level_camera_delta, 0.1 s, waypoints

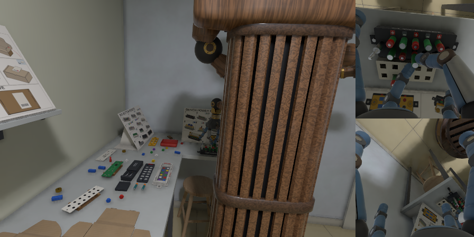R 751 266 1224, 0 100 0, -100 0 9, 195, tips 0 -110 179, 109 0 179, 0 109 179, -109 0 179. L 281 472 1318, 0 100 0, -73 0 -68, 9, tips 0 15 177, 116 0 177, 0 -13 176, -126 0 173. Base. Camera 553, 1 23 97, 100 -4 0

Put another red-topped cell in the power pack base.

R500500501500500500500r500500500 L501502499498500504491t500492495i500500500m500512493r497500498 B501500500
